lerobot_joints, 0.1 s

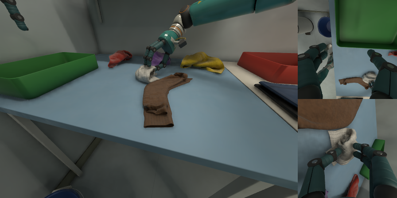R joints 84 60 -64 64 -49 78 88, 564 -181 51, -19 70 -69, -18 66 73, 27, tips 0 -23 145, 12 21 146, -12 22 146. L joints 104 60 -61 80 -88 101 10, 583 221 186, 1 0 -100, 82 -57 1, 100, tips 0 59 146, 12 -58 147, -12 -58 147. Torso joints 411. Base. Head -20 35. Camera 182 -30 176, 77 -28 -58, -34 -94 0
{"right_j1.pos": 83.6, "right_j2.pos": 59.5, "right_j3.pos": -63.8, "right_j4.pos": 64.3, "right_j5.pos": -48.9, "right_j6.pos": 77.8, "right_j7.pos": 87.7, "right_grip.pos": 21, "right_thumb_x.pos": 0.0, "right_thumb_y.pos": -22.6, "right_thumb_z.pos": 145.2, "right_index_x.pos": 11.5, "right_index_y.pos": 21.0, "right_index_z.pos": 146.5, "right_middle_x.pos": -11.5, "right_middle_y.pos": 21.6, "right_middle_z.pos": 146.4, "left_j1.pos": 104.1, "left_j2.pos": 59.9, "left_j3.pos": -60.6, "left_j4.pos": 80.5, "left_j5.pos": -88.4, "left_j6.pos": 101.2, "left_j7.pos": 9.9, "left_grip.pos": 79, "left_thumb_x.pos": 0.0, "left_thumb_y.pos": 58.8, "left_thumb_z.pos": 145.6, "left_index_x.pos": 11.5, "left_index_y.pos": -57.9, "left_index_z.pos": 146.6, "left_middle_x.pos": -11.5, "left_middle_y.pos": -58.1, "left_middle_z.pos": 146.8, "t1.pos": 410.6, "forward.pos": 0.0, "left.pos": 0.0, "turn_left.pos": 0.0, "pan.pos": -20.0, "tilt.pos": 35.5}

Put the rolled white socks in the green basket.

{"right_j1.pos": 85.6, "right_j2.pos": 60.8, "right_j3.pos": -65.5, "right_j4.pos": 67.7, "right_j5.pos": -52.0, "right_j6.pos": 76.3, "right_j7.pos": 91.2, "right_grip.pos": 22, "right_thumb_x.pos": 0.0, "right_thumb_y.pos": -22.7, "right_thumb_z.pos": 145.1, "right_index_x.pos": 11.5, "right_index_y.pos": 21.0, "right_index_z.pos": 146.3, "right_middle_x.pos": -11.5, "right_middle_y.pos": 21.5, "right_middle_z.pos": 146.5, "left_j1.pos": 104.0, "left_j2.pos": 59.9, "left_j3.pos": -60.6, "left_j4.pos": 80.5, "left_j5.pos": -88.4, "left_j6.pos": 101.2, "left_j7.pos": 9.9, "left_grip.pos": 79, "left_thumb_x.pos": 0.0, "left_thumb_y.pos": 59.0, "left_thumb_z.pos": 145.6, "left_index_x.pos": 11.5, "left_index_y.pos": -57.7, "left_index_z.pos": 147.0, "left_middle_x.pos": -11.5, "left_middle_y.pos": -58.5, "left_middle_z.pos": 146.8, "t1.pos": 410.6, "forward.pos": 0.2, "left.pos": 0.0, "turn_left.pos": 0.0, "pan.pos": -20.0, "tilt.pos": 35.4}
